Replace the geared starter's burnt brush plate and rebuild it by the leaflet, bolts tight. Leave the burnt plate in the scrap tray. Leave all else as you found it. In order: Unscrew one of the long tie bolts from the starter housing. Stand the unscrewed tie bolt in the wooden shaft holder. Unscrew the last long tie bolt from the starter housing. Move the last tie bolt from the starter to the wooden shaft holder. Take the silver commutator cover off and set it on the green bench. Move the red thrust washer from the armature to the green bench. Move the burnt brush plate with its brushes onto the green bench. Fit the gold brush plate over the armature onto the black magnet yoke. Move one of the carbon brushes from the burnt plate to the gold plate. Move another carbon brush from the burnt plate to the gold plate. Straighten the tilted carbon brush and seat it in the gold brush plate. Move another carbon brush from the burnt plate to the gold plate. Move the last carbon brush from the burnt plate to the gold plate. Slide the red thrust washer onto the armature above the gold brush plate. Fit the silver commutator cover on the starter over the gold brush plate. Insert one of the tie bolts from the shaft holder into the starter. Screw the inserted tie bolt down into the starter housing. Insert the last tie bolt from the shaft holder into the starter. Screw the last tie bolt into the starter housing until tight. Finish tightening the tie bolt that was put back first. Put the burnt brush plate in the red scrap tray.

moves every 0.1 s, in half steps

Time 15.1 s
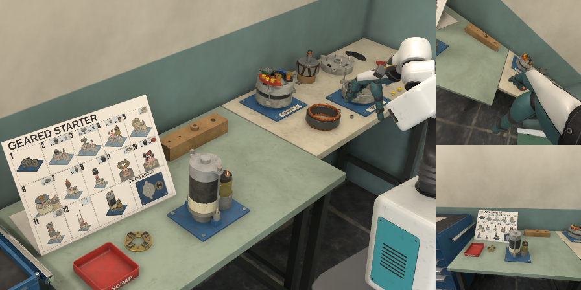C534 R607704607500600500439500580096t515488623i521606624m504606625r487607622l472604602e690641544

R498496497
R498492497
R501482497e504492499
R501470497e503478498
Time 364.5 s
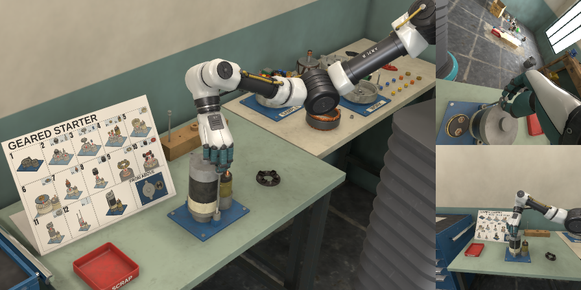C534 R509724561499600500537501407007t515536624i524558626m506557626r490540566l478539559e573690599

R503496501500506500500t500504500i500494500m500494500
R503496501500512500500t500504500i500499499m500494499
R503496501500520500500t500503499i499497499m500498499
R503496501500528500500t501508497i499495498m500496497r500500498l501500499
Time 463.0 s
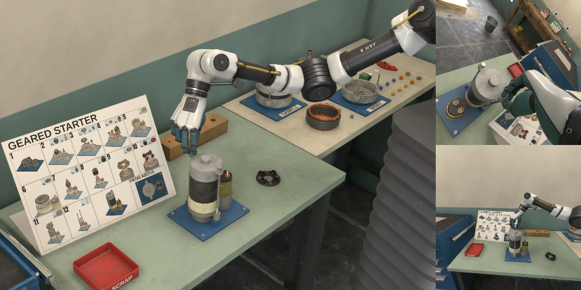C534 R492724579500600500460500408002t515539624i524555626m507556625r490540563l479539557e574688615

R506496498498602501500i498489496m499491496r500500497l501501498
R506496498498602501500l501501498
R505496497500606500500r500500497l501501498
R505496497502610499500i497491497r500500497l500500498
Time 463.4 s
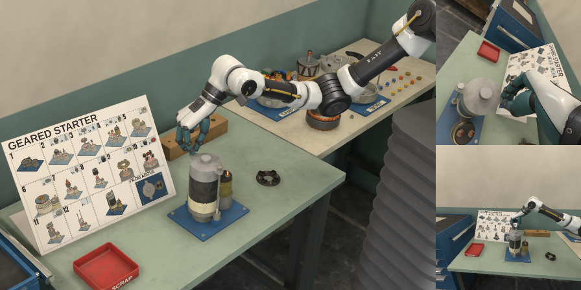C534 R492724579500600499409500458000t514539623i524554625m506556625r490540560l479540555e586699614

R503496498500614500500
R503496498500616500500t503514495r500501497l500500498
R503496498502616499500
R502496496502618499500
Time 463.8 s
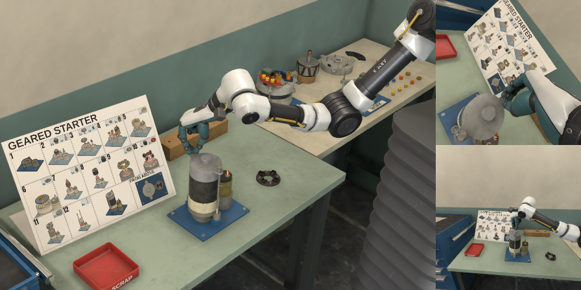C534 R492724578500600499407500536001t515539624i524554626m506555625r491541557l479540552e589703595

R502496496502616499500i497490496r499501499l500501499
R502496496502614499500t502512496i498491496m500494497l500501499
R502496499502612499500t501511497i498492497r499501499
R503494498500602500500t502514495i498491496m500493497r500502499
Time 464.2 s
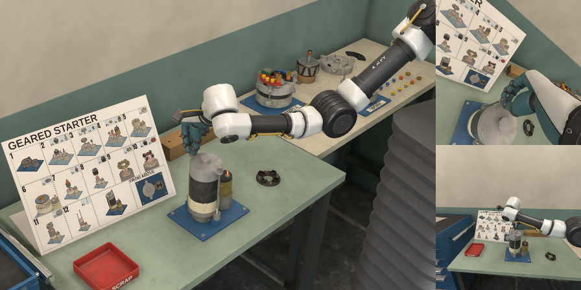C534 R492725578500600500461500592001t515539624i524554625m506555625r490542556l478541551e580693578

R503494498500584500500t502516494i497491496
R503494498500562500500
R504494499500534500500t502514495
Rt502510496i498492497m500494497
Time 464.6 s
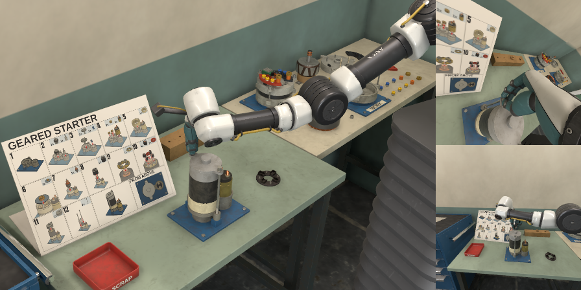C534 R491725578500600500497500600001t515539624i524555626m506555625r490543556l478541551e571680571

Rt502512496i498490497m500493497
Rt502514495i498490496
Rt501513496i498491497
R504496499500496500500t500505499i499497499m500497499
R504496499500494500500t500499500i499501500m500501500
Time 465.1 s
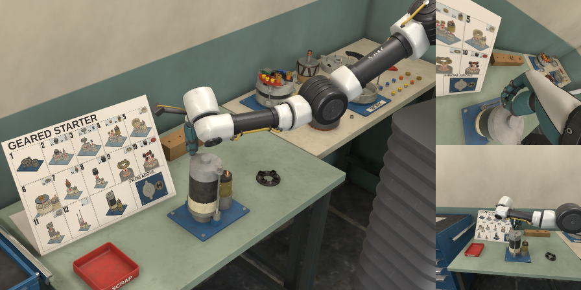C534 R492724578500600500496500600001t515539624i525554626m506555626r490543556l478541551e571680571

R503496501498488501500t500497500i500503500m500503500
R504498502500480500500t500495499i500505499m500505499
R504498502500470500500t500494499i500507499m500506499r500498504l500499502
R503498501500462500500t500496500r500499503l500498505
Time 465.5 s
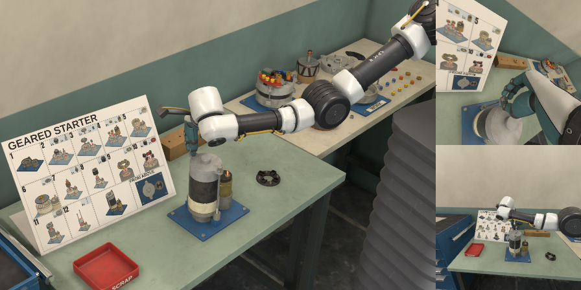C534 R492725578500600500483500599011t515534624i525560625m506560625r490543556l478541552e574684573

R503496501498440501500i499503500m500502500r500498507l500499504
R503496501501414502500r500500504
R506498501501396502500i499499500r500500504l501500502
R506496501501390502500i500499500r500500502
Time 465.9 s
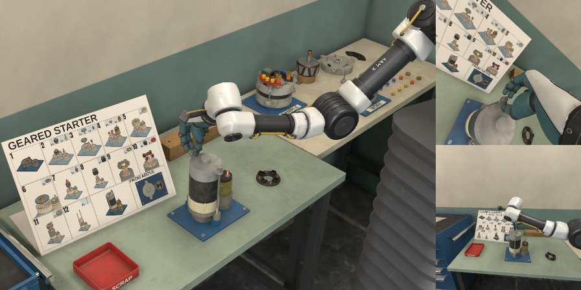C534 R492725578500600500435500576015t515532624i524563625m506562625r490542562l478540556e583697581

R504496502500390500500r500500502l500500502
R503496501500392500500l500500502
R500496500500390500500r500500502
R502496499500392500500r500499501
